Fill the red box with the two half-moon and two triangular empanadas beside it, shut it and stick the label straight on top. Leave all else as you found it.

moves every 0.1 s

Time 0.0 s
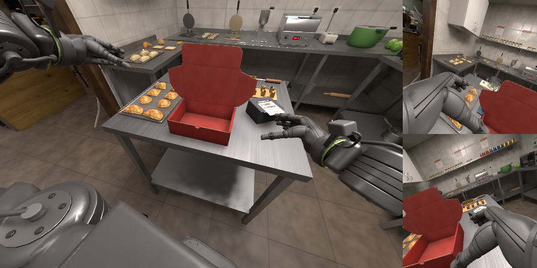C546 R548565316431545557563497578081t513490603i518589604m503590605r489590602l476588586e622572233 L448533348572553545549507413081t513510603i518411604m503411605r489410602l476412586e380548261 E528545

R500499499 L500499498
L500498498
R500495499e500496500 L500495499e500496500
R500491498e500491499 L500490499e500491501
R500485498e500486499 L501485499e500485500
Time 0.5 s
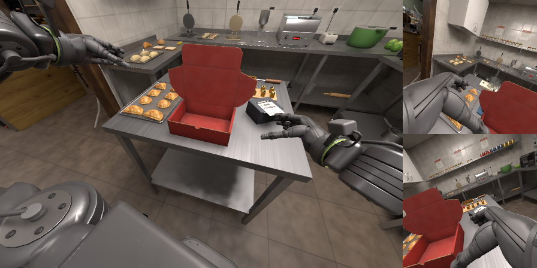C546 R548565316431545557563497578081t513490603i518589604m503590605r489590602l476588586e622572233 L448533348572553545549507413081t513510603i518411604m503411605r489410602l476412586e380549262 E528545

R500481498e500481499 L501481498e500480500
R501476499e500476500 L501476498e500476500
R501471499e500472501 L500471498e500473501
R501466499e500470502 L500466499e501472504
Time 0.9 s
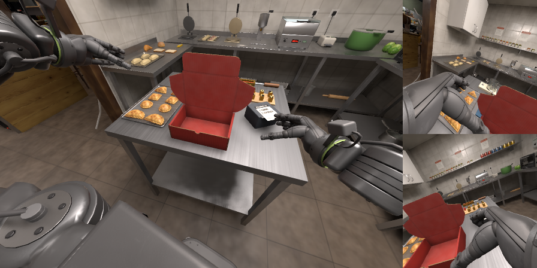C546 R548565316431545557563497578081t513490603i518589604m503590605r489590602l476588586e622571233 L449533348572553545549507413081t513510603i518411604m503411605r489410602l476412586e380547262 E528545

R500468498e500471502 L500468499e500473504
R500469498e500472501 L500469499e500473503
R500472499e500473500 L500472498e500473500
R500472499e500473500 L500472498e500472500
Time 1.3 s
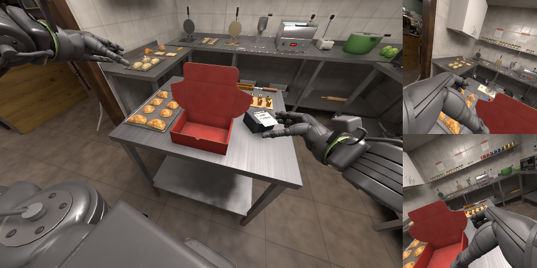C546 R548563316431545557563497578081t513490603i518589604m503590605r489590602l476588586e622571234 L448531348572553545549507413081t513510603i518411604m503411605r489410602l476412586e381548263 E528545

R500472499e500472500 L500472498e500472499
R500472498e500472500 L500471498e500472500
R500473498e500473499 L501472499e500473500
R501472498e500473499 L501472499e500472501
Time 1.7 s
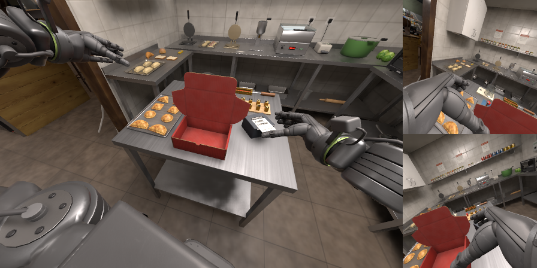C546 R548563316431545557563497578081t513490603i518589604m503590605r489590602l476588586e622571234 L448531348572553545549507413081t513510603i518411604m503411605r489410602l476412586e381548262 E528545

R501471499e500472500 L501471499e500472501
R501472499e500473500 L500472498e500473500
R500473499e500474500 L500473498e500474500
R500472498e500473500 L500472498e500473500
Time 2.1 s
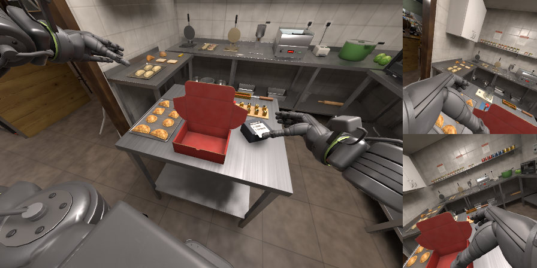C546 R548563316431545557563497578081t513490603i518589604m503590605r489590602l476588586e622571234 L448531348572553545549507413081t513510603i518411604m503411605r489410602l476412586e381548262 E528545

R500471498e500472500 L500471498e500472501
R500471498e500471500 L500470498e500471500
R500472499e500472500 L500472498e500472500
R500471499e500471500 L501471498e500471500
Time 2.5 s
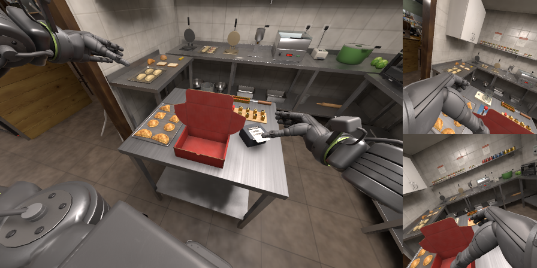C546 R548563316431545557563497578081t513490603i518589604m503590605r489590602l476588586e622571234 L448531348572553545549507413081t513510603i518411604m503411605r489410602l476412586e381548262 E528545

R500471499e500472500 L501471498e500471500
R500470498e500471500 L500470499e500470500
R501470498e500471500 L500470499e500471500
R501472498e500473500 L500471498e500473501
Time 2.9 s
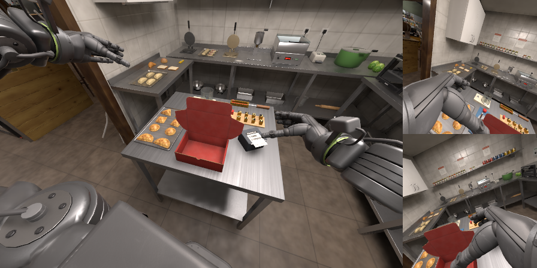C546 R548563316431545557563497578081t513490603i518589604m503590605r489590602l476588586e622571234 L448532348572553545549507413081t513510603i518411604m503411605r489410602l476412586e381548262 E528545

R501473498e500474500 L500473498e500474501
R500474498e500475500 L501474498e500474500
R500475498e500475500 L501474498e500474500
R500476499e500476500 L500475498e500475500
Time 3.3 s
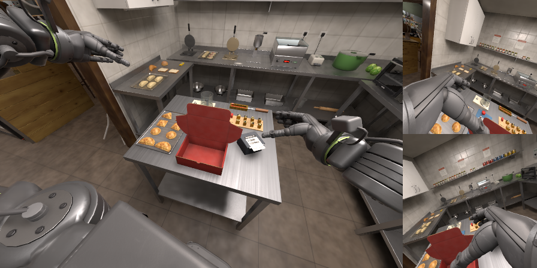C546 R548563316431545557563497578081t513490603i518589604m503590605r489590602l476588586e622570234 L448531348572553545549507413081t513510603i518411604m503411605r489410602l476412586e381547262 E528545

R500476499e500475499 L500476498e500475499
R500478499e500476498 L500478498e500474497
R500482498e500479498 L500481498e500477497
R500487498e500486498 L500486498e501483497
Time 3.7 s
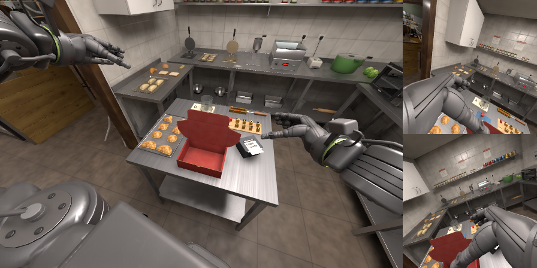C546 R548565316431545557563497578081t513490603i518589604m503590605r489590602l476588586e622572233 L448533348572553545549507413081t513510603i518411604m503411605r489410602l476412586e380549261 E528545

R501492498
hold
L501498499
hold
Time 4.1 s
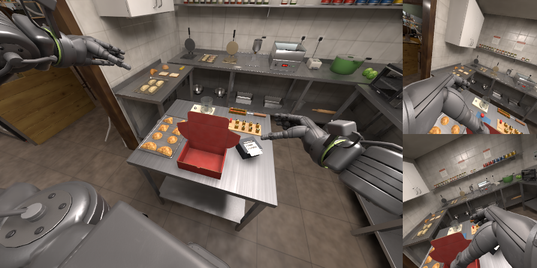C546 R548565316431545557563497578081t513490603i518589604m503590605r489590602l476588586e622572233 L448533348572553545549507413081t513510603i518411604m503411605r489410602l476412586e380548261 E528545

R500499498
hold
hold
B500501499
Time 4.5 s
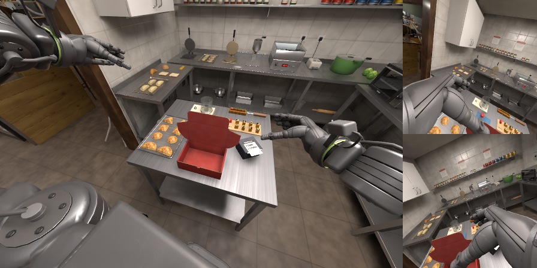C546 R548565316431545557563497578081t513490603i518589604m503590605r489590602l476588586e622572233 L449533348572553545549507413081t513510603i518411604m503411605r489410602l476412586e380548261 E528545

B498505493
B495513484
B492522472
B490531462
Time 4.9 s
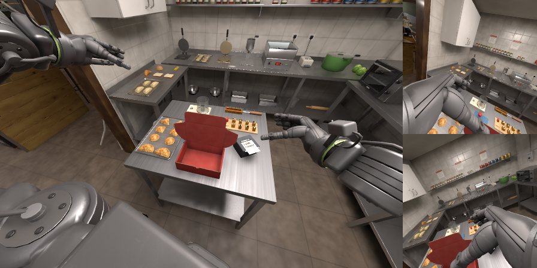C546 R547565316431545557563497578081t513490603i518589604m503590605r489590602l476588586e620572233 L448533348572553545549507413081t513510603i518411604m503411605r489410602l476412586e378548261 E528545

B487539453
B485546445
B484551437
B483556431
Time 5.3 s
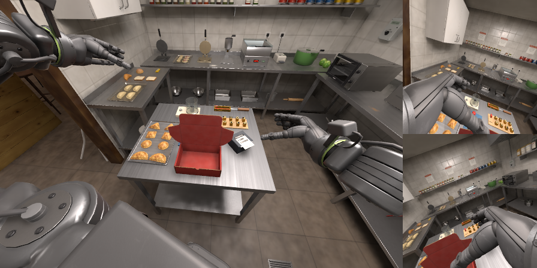C546 R548565316431545557563497578081t513490603i518589604m503590605r489590602l476588586e625572236 L449533348572553545549507413081t513510603i518411604m503411605r489410602l476412586e382548258 E528545

B482560426
B482563423
B482565421
B481565421
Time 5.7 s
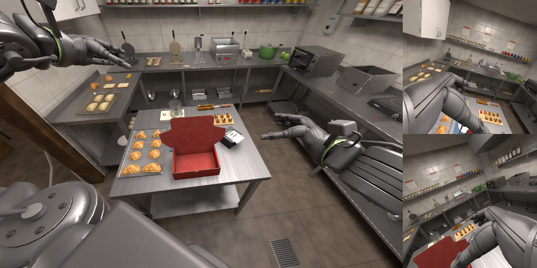C546 R548565316431545557563497578081t513490603i518589604m503590605r489590602l476588586e622572234 L449533348572553545549507413081t513510603i518411604m503411605r489410602l476412586e380548262 E528545

B481564422
B482561424
B483558428
B484553435
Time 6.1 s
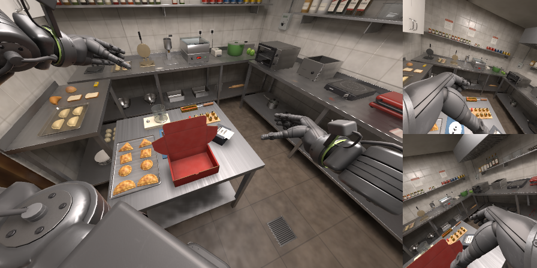C546 R548565316432545557563497578081t513490603i518589604m503590605r489590602l476588586e625572236 L449533348572553545549507413081t513510603i518411604m503411605r489410602l476412586e383548259 E528545

B485548442
B487541450
B489533458
B491525468
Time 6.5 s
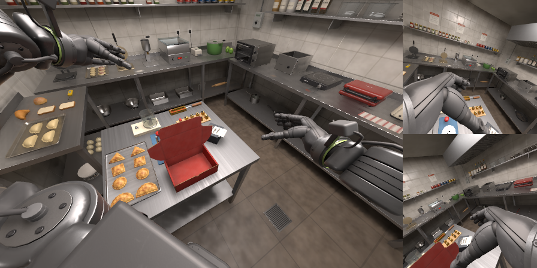C546 R549565316432545557563497578081t513490603i518589604m503590605r489590602l476588586e625572234 L449533348572553545549506413081t513510603i518411604m503411605r489410602l476412586e383548260 E528545

B494517479
B497509490
hold
hold
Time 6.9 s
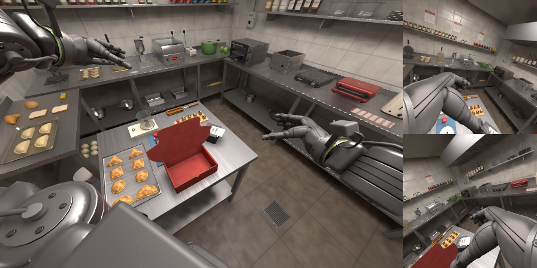C546 R548565316431545557563497578081t513490603i518589604m503590605r489590602l476588586e623572232 L449533348572553545549507413081t513510603i518411604m503411605r489410602l476412586e381548262 E528545

hold
L499499498
hold
hold
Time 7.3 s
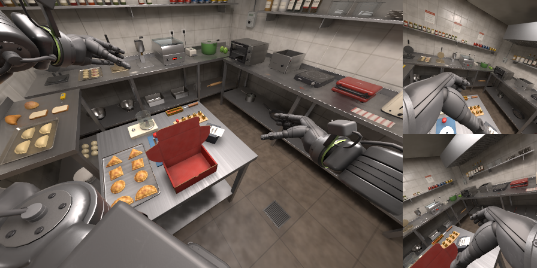C546 R548565316431545557563497578081t513490603i518589604m503590605r489590602l476588586e622572233 L448533348572553545549507413081t513510603i518411604m503411605r489410602l476412586e380548261 E528545

hold
hold
hold
E504502
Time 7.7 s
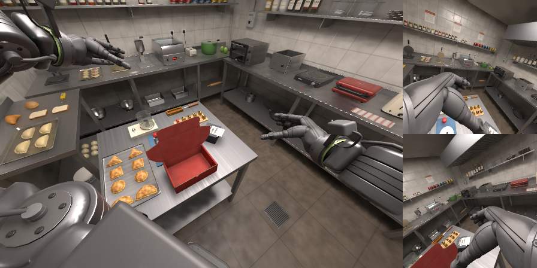C546 R548565316431545557563497578081t513490603i518589604m503590605r489590602l476588586e622572233 L448533348572553545549507413081t513510603i518411604m503411605r489410602l476412586e380548261 E528545

E524511
E553525
E578537
E583539
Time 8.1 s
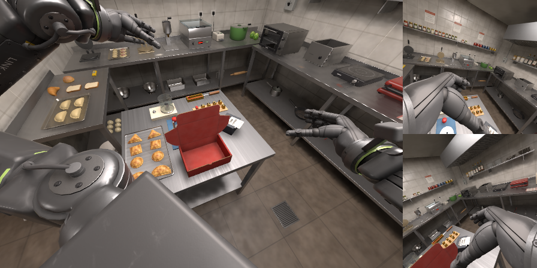C550 R562563308442545568575497566081t513490603i518589604m503590605r489590602l476588586e621570213 L469531355578553532534507406081t513510603i518411604m503411605r489410602l476412586e387547281 E537550

E565531
hold
hold
hold
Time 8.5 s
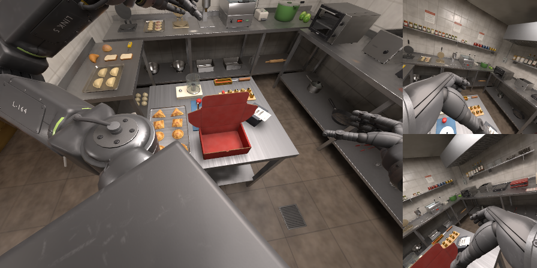C556 R578561293458545579588497548081t513490603i518589604m503590605r489590602l476588586e614568188 L498529360584553514512507401081t513510603i518411604m503411605r489410602l476412586e402545307 E550556

hold
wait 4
Li501500500r500509501l500502501
Lm501500500r500536496l502520506
Li502500500m502500500r502554473l505545497
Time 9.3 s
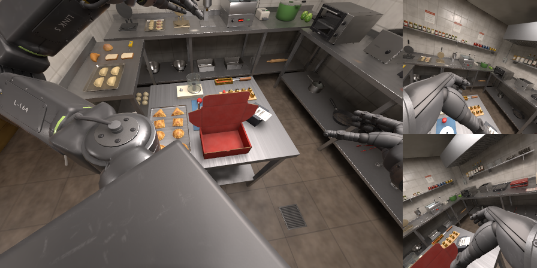C557 R578561293459545579588497548081t513490603i518589604m503590605r489590602l476588586e614568188 L498529361584553514512507401081t513510603i518411604m503411605r489423603l477417588e402545307 E550556

Lr502544457l506552473
Lr502521462l504533460
Ll501511468
Ll500500488
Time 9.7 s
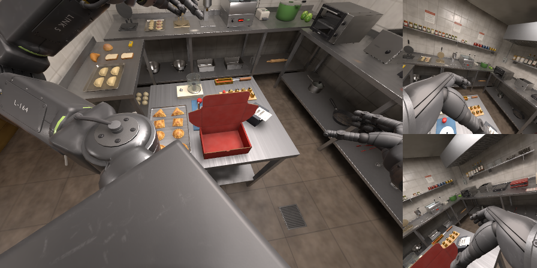C557 R578561293459545579588497548081t513490603i518589604m503590605r489590602l476588586e614568188 L498529361584553514512507401081t513511603i520411604m505411605r491467560l482468554e402545307 E550556

Lr500500496l500499496
L501499498r500499496
L505497497498501498500r500500498l501500498
L514495495494503495500r500500499e506496511
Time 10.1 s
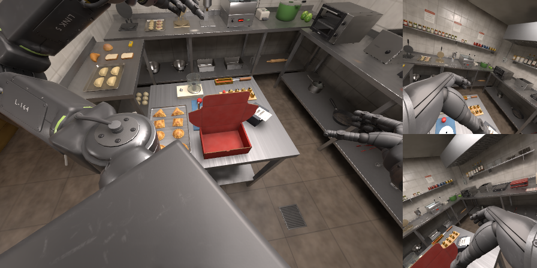C557 R578561293459545579588497548081t513490603i518589604m503590605r489590602l476588586e614568188 L499529360584552513512505401081t513511603i520411604m505411605r491467556l482467550e402545307 E550556

L525492492489506491500e511493518
L536490488484509487500e517492526
L546487485477511483500e521494533
L554485481469513479500e529496540
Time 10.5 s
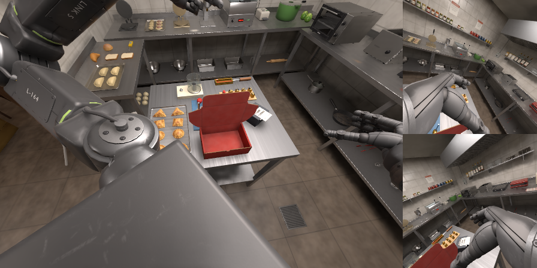C557 R578561293459545579588497548081t513490603i518589604m503590605r489590602l476588586e614568188 L512525356592540494501484401081t513511603i520411604m505411605r492467556l482468550e407542315 E550556

L559484477461515475500e536503545
L560482475451516472500e542512547
L556480477440517470500e546524548
Re499500500 L549479484428517470500e550538545
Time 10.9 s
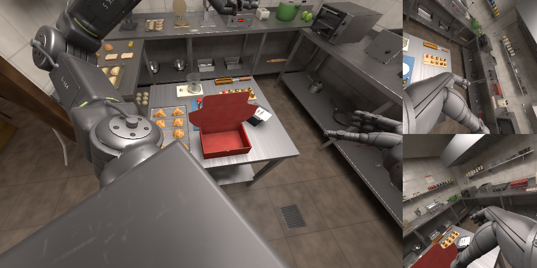C557 R578561293459545579588497548081t513490603i518589604m503590605r489590602l476588586e614568188 L531518348594497466472437428081t513511603i520411604m505411605r492467556l482468550e420545331 E550556

Re500501500 L540478489415520468500e552553538
L529477491398524466500e551571528
L514477492379532464500
L497482501362540464500
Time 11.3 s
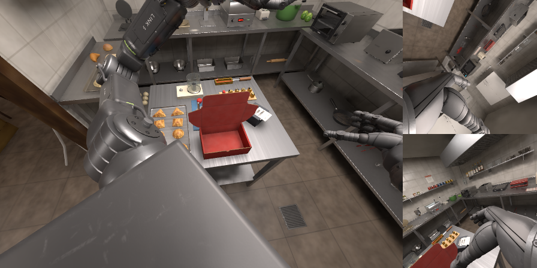C557 R577561293459545579588497548081t513490603i518589604m503590605r489590602l476588586e614569188 L540508345570429491436432535081t513511603i520411604m505411605r492467556l482468550e436565341 E550556

L480499521350548466500
L468527543345554467500
L463562557346558466500
L462597557350557462500e514595421
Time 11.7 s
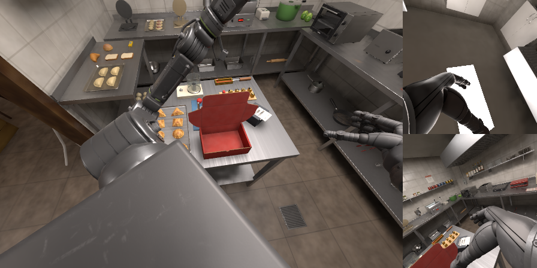C557 R577561293459545579588497548081t513490603i518589604m503590605r489590602l476588586e614568188 L532515359563456563472563572081t513511603i520411604m505411605r492467556l482468550e446599331 E550556

L463624544355552458500e507581407
L460644524364539458500e498565396
L452655506383518471500e488545392
L439657495411498496500e479525396
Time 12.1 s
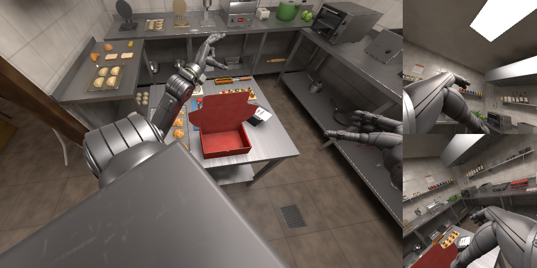C557 R577561293459545579588497548081t513490603i518589604m503590605r489590602l476588586e614568188 L517568371590521538518562424081t513511603i520411604m505411605r491467556l482468550e445622298 E550556

L424649487440488523500e472506408
L413635479460489540500e469493421
L409615471471494545500e470486433
L411594464476498542500e473481443
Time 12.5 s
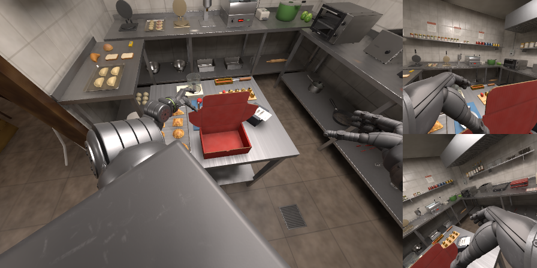C557 R578561293459545579588497548081t513490603i518589604m503590605r489590602l476588586e614569188 L489614364568569526512525404081t513511603i520411604m505411605r492467556l482468550e436622270 E550556

L420572460480501536500e477480452
L432553461483502530500e482481462
L447536467486503523500e487485473
L463522476490502516500e491489482
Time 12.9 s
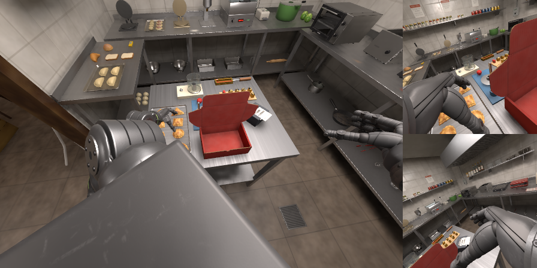C556 R578561293459545579588497548081t513490603i518589604m503590605r489590602l476588586e614569188 L466632351542590510505508401081t513511603i520411604m505411605r491467556l482468550e429616255 E550556

L479511486
hold
hold
hold
L500500499
